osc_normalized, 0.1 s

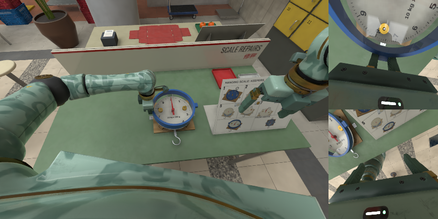R 352 -260 311, 0 0 -100, 0 -100 0, 110. L 430 140 91, 0 1 -100, -97 -26 0, 24. Base. Head 9 58. Camera 111 11 633, 52 9 -85, 16 -99 0

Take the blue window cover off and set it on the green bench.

[0.004, 0.008, -0.005, 0.000, 0.000, 0.000, -1.00, 0.028, 0.093, 0.047, 0.005, 0.001, -0.003, 0.75, 0.000, 0.000, 0.000, 0.000, 0.000]
